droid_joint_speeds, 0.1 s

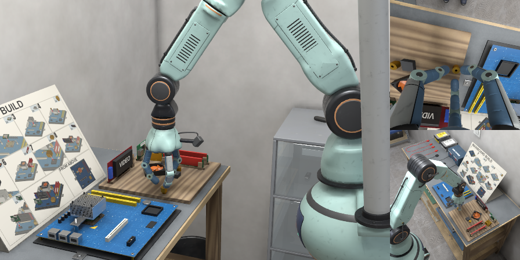R joints -7 24 115 -2 33 -58, 426 50 50, 1 0 -100, 40 92 0, 26, tips 0 -21 146, 18 10 146, -18 10 146. Torso joints 283. Base. Camera 3 1193 605, 27 -91 -32, -96 -28 0

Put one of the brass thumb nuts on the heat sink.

[-0.02, 0.06, 0.00, -0.01, -0.06, 0.03, 0.82, 0.000, 0.000, 0.000, 0.000, 0.000, 0.000, 0.000, 0.000, 0.000, 0.000, 0.000, 0.000, 0.00]
